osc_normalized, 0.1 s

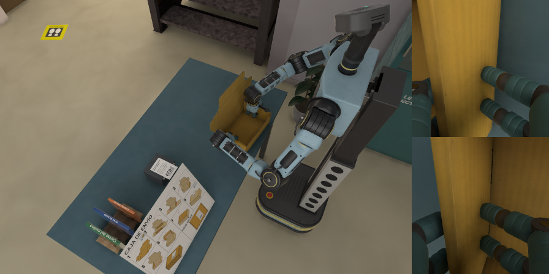R 388 -55 820, -3 -30 -95, 11 95 -30, 4, tips 19 -14 129, 19 6 125, -19 6 126, -19 -15 129. L 414 194 818, -7 -50 -86, 11 86 -50, 5, tips 18 7 126, 19 -14 130, -19 -14 130, -19 7 126. Base. Camera 108 932 2121, 29 -46 -84, -88 -48 -4

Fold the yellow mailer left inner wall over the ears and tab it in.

[0.000, 0.000, -0.008, 0.000, 0.000, 0.000, 1.00, 0.000, -0.019, 0.007, 0.000, 0.023, 0.010, 0.000, 0.024, 0.011, 0.000, -0.038, 0.016, 0.002, 0.002, -0.009, 0.000, 0.000, 0.000, 1.00, 0.000, 0.011, 0.002, 0.000, -0.041, 0.022, 0.000, -0.041, 0.022, 0.000, 0.022, 0.009, 0.000, 0.000, 0.000]
